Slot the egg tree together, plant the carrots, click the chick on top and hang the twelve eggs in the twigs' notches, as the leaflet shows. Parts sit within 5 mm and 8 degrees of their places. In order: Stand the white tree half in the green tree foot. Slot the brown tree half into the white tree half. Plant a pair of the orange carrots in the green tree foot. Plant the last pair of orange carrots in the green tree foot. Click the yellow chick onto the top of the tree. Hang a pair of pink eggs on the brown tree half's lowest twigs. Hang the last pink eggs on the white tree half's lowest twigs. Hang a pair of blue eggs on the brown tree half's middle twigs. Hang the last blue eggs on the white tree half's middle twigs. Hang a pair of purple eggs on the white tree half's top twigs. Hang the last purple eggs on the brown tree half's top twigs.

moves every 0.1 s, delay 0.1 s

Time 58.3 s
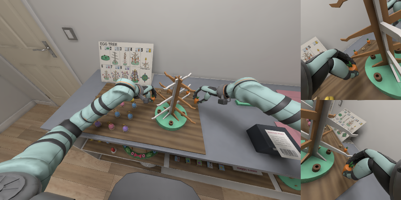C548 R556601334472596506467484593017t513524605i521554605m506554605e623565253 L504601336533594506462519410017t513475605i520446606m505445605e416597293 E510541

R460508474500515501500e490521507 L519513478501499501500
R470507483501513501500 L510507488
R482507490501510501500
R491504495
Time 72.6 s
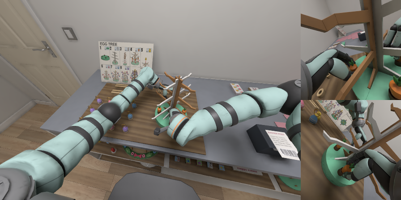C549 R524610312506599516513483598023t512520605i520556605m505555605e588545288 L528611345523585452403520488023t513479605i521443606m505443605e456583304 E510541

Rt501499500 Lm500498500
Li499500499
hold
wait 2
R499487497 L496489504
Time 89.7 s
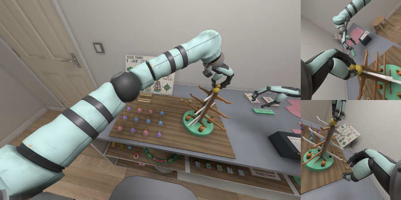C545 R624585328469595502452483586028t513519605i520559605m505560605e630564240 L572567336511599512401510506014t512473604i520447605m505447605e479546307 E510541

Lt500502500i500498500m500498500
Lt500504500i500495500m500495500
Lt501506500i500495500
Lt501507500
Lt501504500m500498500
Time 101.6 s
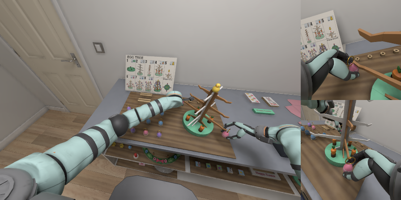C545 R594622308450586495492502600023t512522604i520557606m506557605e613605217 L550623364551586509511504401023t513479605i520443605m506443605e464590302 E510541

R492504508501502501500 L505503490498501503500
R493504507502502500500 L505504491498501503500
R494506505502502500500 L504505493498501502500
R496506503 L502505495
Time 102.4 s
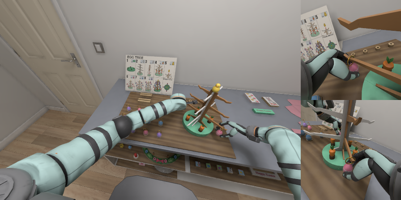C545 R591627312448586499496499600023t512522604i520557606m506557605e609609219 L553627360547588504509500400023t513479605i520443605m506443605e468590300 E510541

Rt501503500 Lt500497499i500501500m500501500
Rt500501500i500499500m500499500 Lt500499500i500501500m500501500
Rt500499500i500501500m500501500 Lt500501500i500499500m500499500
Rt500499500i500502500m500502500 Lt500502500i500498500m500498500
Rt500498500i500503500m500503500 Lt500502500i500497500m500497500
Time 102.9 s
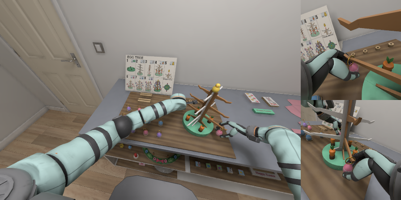C545 R591627312448586499496499600025t512520605i520558606m506558605e609609219 L553627360547588504509500400025t513480605i520442605m506442605e468590300 E510541

Rt500497500i500503500m500503500 Lt500503500i500497500m500497500
Rt500494500i500506500m500505500 Lt500506500i500494500m500494500
Li500496500m500496500
Lt500503500
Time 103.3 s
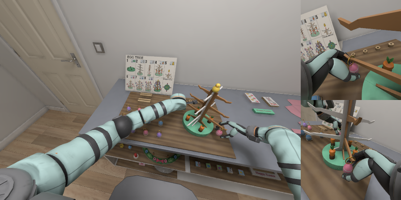C545 R591627312448586499496499600035t512516605i520563606m506563605e609609219 L553627360547588504509500400036t513485605i520437605m506437605e468590300 E510541

hold
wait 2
R505488499 L493488498
R512477499t500498500i500501500m500502500 L486479498t500501499i500498500m500498500
R515468498e516482505 L475481499500499501500
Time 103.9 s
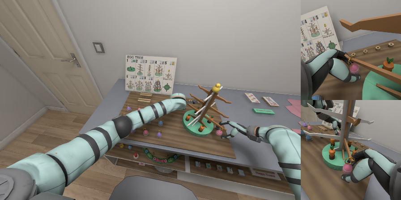C545 R593624312448586499496499600037t512514605i520564606m506564605e612606219 L551623360547588505509500400037t513486605i520436605m506436605e464591301 E510541

R516461495499499500500m500501500e518478505 L463487500500497501500t500501500
R513456490498497501500 L454492502499497501500
R508453485497496501500 L449496503499497501500e461510501
R495454481496495502500 L448497504499497501500e459507500
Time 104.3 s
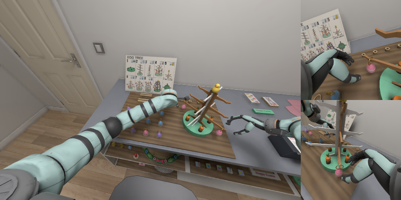C545 R599607309448585496493501600040t512513605i520565606m506566605e621595219 L535619361545589506512500401040t513487605i520435605m506434605e449596302 E510541

R481458479495495502500 L448499505499497501500e461506498
R468467482495494501500 L448501506498496501500e463505496
R457476487496494501500 L449503507498495501500
R451484494497494501500 L449506508499492501500
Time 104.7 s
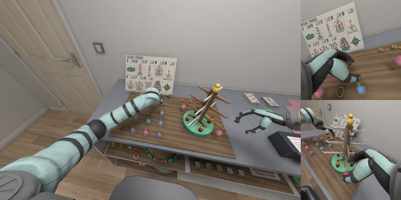C545 R590591301448584486485507599040t512513605i520565606m506566605e628583219 L512619364544590507518499402040t513487605i520435605m506434605e432598300 E510541

R448490501498495500500e501495525 L450510506499489500500
R447495505499496499500e497501532 L451514501500487499500
R447499507500496500500e493503536 L452516495501485498500
R447502509500496500500e489507539 L455517488502484498500
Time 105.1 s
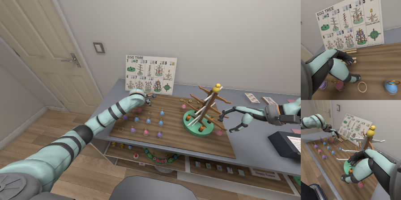C545 R568588302450584480478510597040t512513605i520565606m506566605e627581232 L491625365543589514535498406040t513487605i520435605m506434605e419603292 E510541

R447505510501497499500e484510542 L460517484503484498500
R448508511502497499500e479514541 L472514487503487498500
R449511512502497500500e475517539 L485508492502490498500
R450515512502497500500e471519536 L494504495501494499500
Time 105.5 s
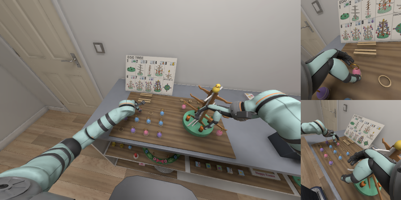C545 R546591307452585478474510596040t512513605i520565606m506566605e619587250 L476632361542587527554500416040t513487605i520435605m506434605e413609282 E510541

R452518512502497500500e468521532
R454521512502498500500e465523526 L500499499
R455524511503499500500e463525519
R456527510504499500500e463526512
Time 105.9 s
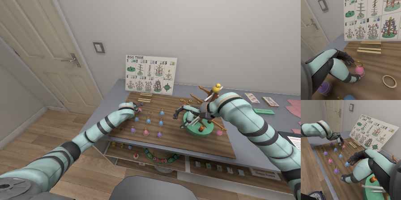C545 R526600312454586477470509595040t512513605i520565606m506566605e605596261 L475632360541586529557500418040t513487605i520435605m506434605e413609281 E510541

R458531510504499500500e463527507
R461534510503499501500e464527502
R463536509503499501500e465525497
R466538507504499501500
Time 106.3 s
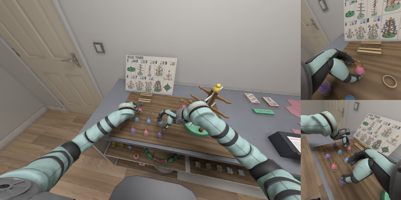C545 R509615318454586480468505595040t512513605i520565606m506566605e589606263 L475632360541586529557500418040t513487605i520435605m506434605e413609282 E510541

R469537506504499501500
R475532504503499501500
R482524501503500501500
R490513499
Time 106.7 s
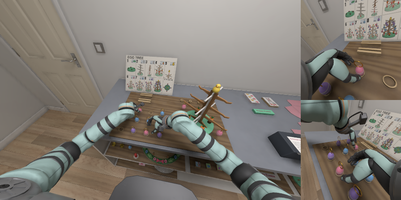C545 R497630321453586482466502594040t512513605i520565606m506566605e580613260 L475633360541586529557500418040t513487605i520435605m506434605e413609282 E510541

hold
R499499499
hold
hold
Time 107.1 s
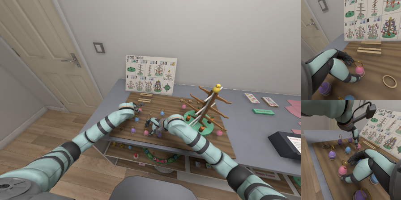C545 R495633321453587483467500594040t512513605i520565606m506566605e579614260 L475633360541586529557500418040t513487605i520435605m506434605e413609282 E510541

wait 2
R501499499 L501498499
L502498499
hold
L501499498
hold
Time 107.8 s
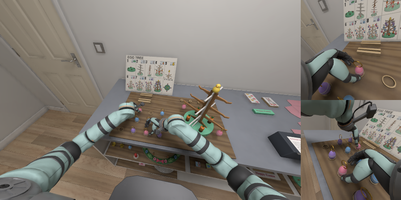C545 R495633321453587483467500594040t512513605i520565606m506566605e579614260 L476633360541586529557500418040t513487605i520435605m506434605e414610282 E510541

hold
R497505497 L503505501
R494511496t500503500i500496500m500497500 L506511504t500496500i500503500m500503500
R494512496t500509500i500494500m500491500 L507512504t500494500i500508500m500509500
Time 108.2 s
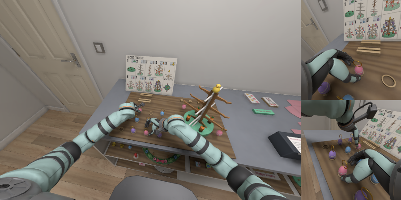C545 R494635320453586483467500594040t512513605i520565606m506566605e578615259 L477635361541586528557500418040t513487605i520435605m506434605e415610282 E510541

R494510497t500506500i500494500m500495500 L506510503i500505500m500505500
R496506498t500505500i500493500m500495500 L504505501t500495500i499505500m500505500
R499501498t500504500m500496500 Lt500495500i499505500m500504500
Rt500502500i500498500m500498500 Lt500495500i500504500
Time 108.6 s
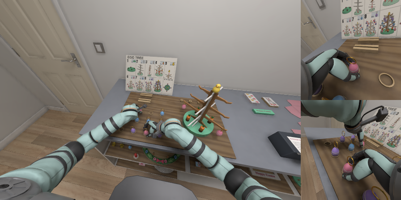C545 R492639319453586483467500594026t512520605i520557606m506558605e576616258 L479639362541586528557500418027t513481605i520442605m506441605e417611282 E510541

Rt501504499i499497499m500498499 Lt500496499i500502499m500502499
hold
Rt501505499i500496499m500497499
R501497499 L500496499
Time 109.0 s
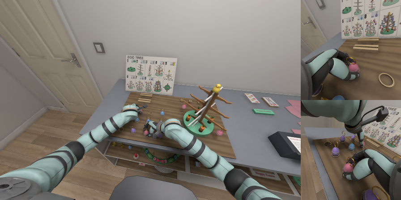C545 R492639319453587483467500594023t513521604i520555605m506557605e576616258 L479639362541586529557500418024t513479605i520443605m506442605e417611282 E510541

R501487500 L499486499500501500500e497496505
R503475503500502499500 L498474498499503500500e493492507
R508465510500506498500 L492464496499508497500e481487505
R514458518500509497500 L485458494499513494500e468481502
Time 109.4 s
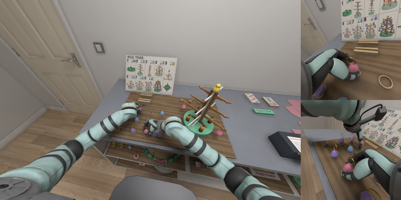C545 R493631321453587485470500595022t513521604i521555605m506556605e577613261 L478631361543586526554499416024t513479604i520443605m506443605e412607284 E510541

R518457524500508495500 L482459490499516493500e462477498
R522459528500507494500 L484463485500517492500
R525461530499507494500 L495469474500517493500
R528462530499507494500 L507475464500517494500
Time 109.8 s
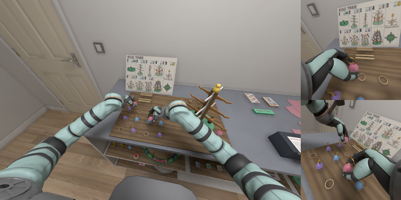C545 R502614333458590490482503598022t513521604i521555605m506556605e579602273 L472615356557581514532494405024t513479604i520443605m506443605e397598281 E510541

R531464530500507494500 L522486461500514497500
R533465530500507494500 L535497460500510500500
R534467530499507495500 L543503464501507502500
R536470529499506495500 L546506468501506502500
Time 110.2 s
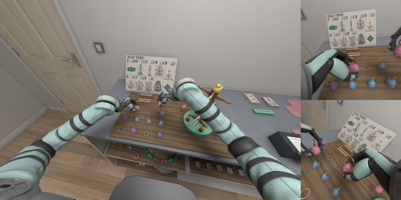C545 R516599347465593492492505600022t513521604i521555605m506556605e583589283 L483611339560580504514494401024t513479604i520443605m506443605e400601280 E510541

R539472528500506494500 L548508471501506503500
R541474526500507494500 L550508474501506503500
R543477524499507495500e506478508 L551508477501506503500
R546480522499507495500 L551508479501507503500
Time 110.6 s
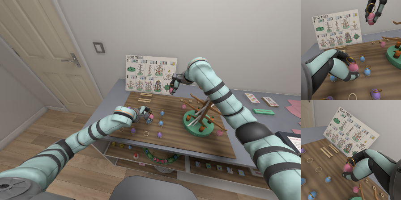C545 R533587359472596494503507600022t513521604i521555605m506556605e586577287 L504615327557582501506497400024t513479604i520443605m506443605e417609284 E510541

R548484520499507495500 L551508481501507503500e543506510
R550488517498507496500 L552508482501507503500e544502509
R552492514499507497500 L552508483500507503500e544500508
R553495512499507497500 L550508484500507503500e542498506
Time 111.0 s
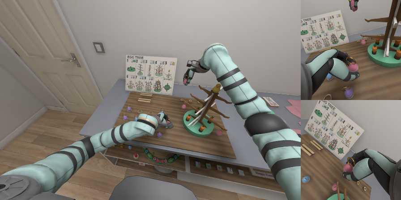C545 R555581368477597493513510599022t513521604i521555605m506556605e590569287 L527619319552585496495498400024t513479604i520443605m506443605e437611288 E510541

R553499510499506498500 L542507487501506502500e535496504
R553504508500506499500 L531505492501504501500e525495503
R553508505501506500500 L516502496500502500500
R552512503501505501500
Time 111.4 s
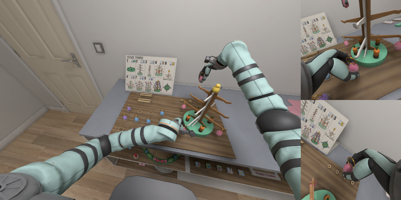C545 R579583373478597494523511597022t513521604i521555605m506556605e595566285 L543623314549587493488499401024t513479604i520443605m506443605e448609289 E510541

R550517501502504503500
R548522498503504505500
R544529495504504507500
R538536491506503509500t499505499
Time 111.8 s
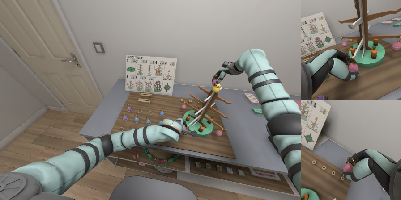C545 R601592373471596498528511595022t513521604i521555605m506556605e602569280 L544623314549587493488499401024t513479604i520443605m506443605e448609289 E510541

R527542485508504510500
R514545479508505511500
R496543474506506509500
R481538471504508506500
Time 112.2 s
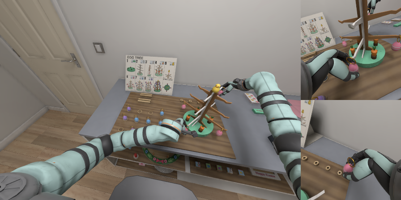C545 R611611367457590510533506594022t511521604i521555605m506556605e607586267 L543623314549587493488498401024t513479604i520443605m506443605e448609289 E510541

R476528474503507504500
R478517481501505502500
R486508490500503501500t502505499i499498500 Lt501496499m499502500
hold
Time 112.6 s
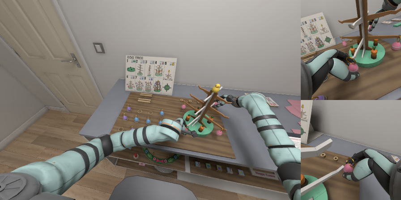C545 R602623358454587517542504591022t511521604i521555605m506556605e608596256 L543623315549587493488499401024t513479604i520443605m506443605e448609290 E510541

hold
R499498499
hold
hold
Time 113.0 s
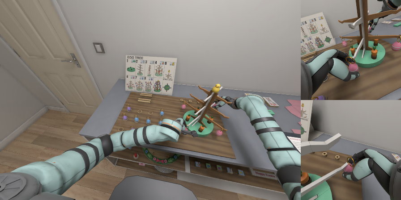C545 R602623357454587518542504591022t513521604i520555606m506556605e608597255 L543623314549587493488499401023t514479604i520443605m505443605e448609289 E510541

hold
hold
L498499499
R498498499
L498498499
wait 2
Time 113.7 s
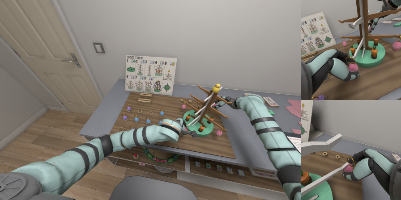C545 R602623357454587518542504591022t513521604i520555606m506556605e608597255 L543623314549587493488498401023t514479604i520443605m505443605e448610289 E510541

hold
R495501497 L503501502501501500500
R491503494499501500500 L507504505502501501500
R490504493 L508505506502501501500t499497499i499502500m501502499
R490505493 L508504506502501501500
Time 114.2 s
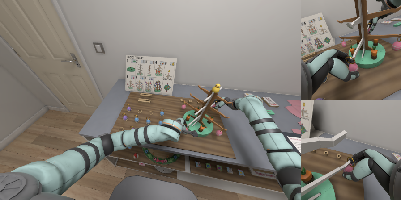C545 R599624356454587517543505590022t513521604i520555606m506556605e608598254 L545625316548587494487500401023t514479604i520443605m505443605e450608290 E510541

R492506494 L506504504
R495506496 L503505502
L500503500
Rt499504499 L499500499501500500500
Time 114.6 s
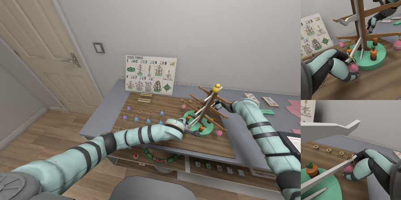C545 R597628354454587517543505590022t513521604i520555606m506556605e607600252 L548627318547588494486501401024t513479604i519443605m506443605e451608291 E510541

R498499499
hold
hold
Rt500503499m500499500 Lt500497500
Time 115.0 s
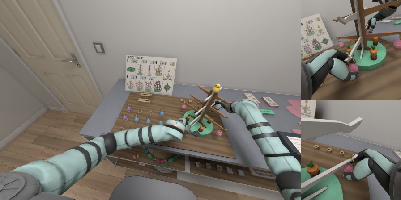C545 R597628354454587517543505590022t512521604i520555606m506556605e607600252 L548627318547588495486502401024t513479604i519443605m506443605e451608291 E510541

Rt500501500i500499500 Lt500499500i500501500m500501500
Rt500499500i500501500m500501500 Lt500501500i500499500m500499500
Rt500499500i500502500m500501500 Lt500501500i500498500m500498500
Rt500498500i500502500m500502500 Lt500502500i500498500m500498500
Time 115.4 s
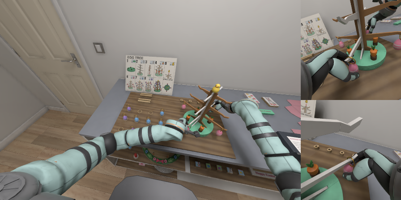C545 R597628354454587517543505590025t512520604i520556606m506557605e607600252 L548627318547588495486502401026t512480604i519442605m506442605e451608291 E510541

Rt500497500i500503500m500503500 Lt500503500i500497500m500497500
Rt500494500i500507500m500506500 Lt500504500i500495500m500495500
Rt501496500i500507500
hold
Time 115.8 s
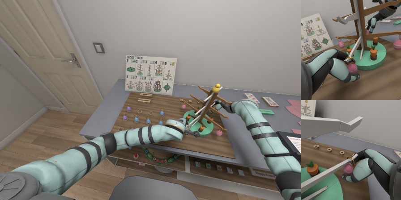C545 R597628354454587517543505590035t512515604i520562606m506563605e607600252 L548627318547588495486502401034t512484604i519437605m506437605e451608291 E510541

Lt500502500
hold
Ri500500499
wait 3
R505487497 L493488500
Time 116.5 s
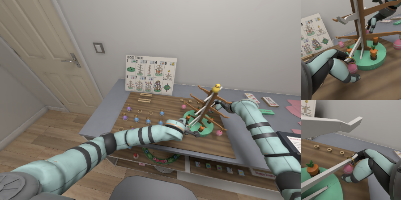C545 R597628354454587517543505590037t513514604i520564605m506564605e607600252 L548627318547588495486502401037t512485604i520436605m506436605e451608291 E510541

R511474494t500499500i500502500m499502500 L487479501500501499500t500502500i500498500m499498500
R515465492500501500500 L478479505499505498500e478493511
R517458492501502500500 L470483511499510497500e463488515
R517452492t500499500 L461487516499513496500e450486513
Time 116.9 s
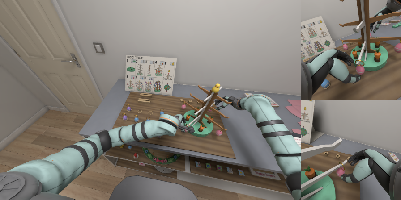C545 R603614352454587519544504590039t513514604i520566605m505565605e613594251 L539619321549587490478502402040t512487604i520435605m505435605e441605295 E510541

R516448492502500500500 L454489519498514495500
R513447491502500501500 L452491520498514494500
R511445491502500502500 L452493520498514494500
R505445491502499502500 L452494519498514495500
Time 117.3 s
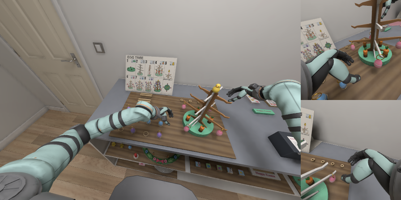C545 R610591348453586521545502590040t512513604i520566605m505566605e621583250 L520616329552582478458502409040t512487604i519434605m505434605e417597296 E510541

R499445492503499501500 L451495519498514495500
R489447493503500501500e505479507 L451497520499513495500
R479450493503500502500 L450499520499513496500
R467459495503499502500 L451501519499513498500e480489492
